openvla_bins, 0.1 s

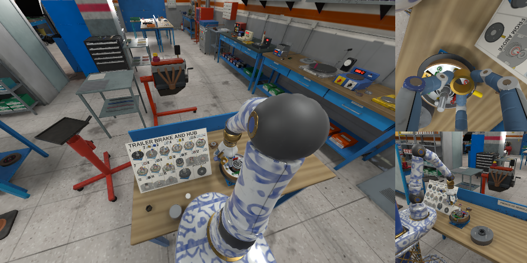R 142 154 697, -1 70 71, -27 -69 67, 30, tips 0 -21 146, 21 13 146, -20 12 146. Base. Head -15 46. Camera 1616, 0 -70 -72

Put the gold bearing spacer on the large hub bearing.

144 122 128 127 128 128 28 128 128 128 128 128 128 128 128 128 128 128 128 128 128
